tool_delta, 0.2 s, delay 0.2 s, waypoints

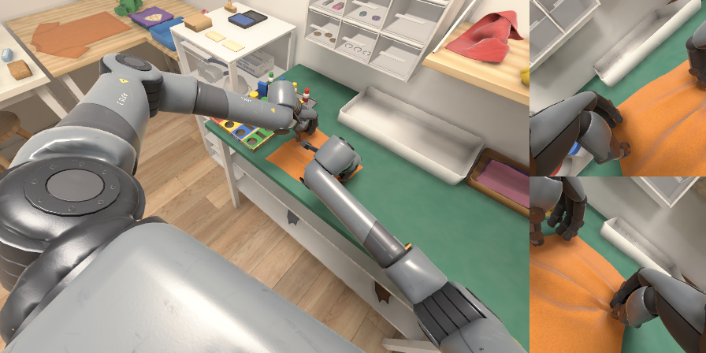R 230 594 416, 1 100 1, 74 -1 67, 0, tips 16 50 119, 24 55 124, 6 56 124, -13 50 121. L 137 577 569, 1 100 -1, -76 0 -65, 36, tips 17 -21 124, 26 -73 124, 6 -74 124, -15 -73 121. Base. Camera 610, 0 83 56, 100 0 0

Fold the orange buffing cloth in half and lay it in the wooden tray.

R500500506501500499501t505521488i499484492m500490495r500501500 L502521500497500501511t500506500i500495500m500495500r500495500 B500500500
